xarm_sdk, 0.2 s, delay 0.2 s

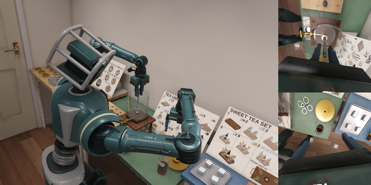R 439 -233 285, 0 1 -100, 67 -74 0, 110. L 423 130 327, 1 0 -100, 100 7 1, 24. Base. Camera -192 -808 907, 49 74 -45, 85 -52 7
right.set_servo_cartesian([438.9, -233.0, 285.3, -179.9, -0.4, 42.2])
right.set_gripper_position(850)
left.set_servo_cartesian([423.2, 130.2, 327.1, 179.7, -0.2, 94.2])
left.set_gripper_position(188)
base.move(0.0, 0.0, 0.0)

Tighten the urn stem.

right.set_servo_cartesian([439.1, -232.9, 285.4, -179.9, -0.4, 42.2])
left.set_servo_cartesian([423.2, 130.3, 327.3, 179.7, -0.2, 94.1])
left.set_gripper_position(3)
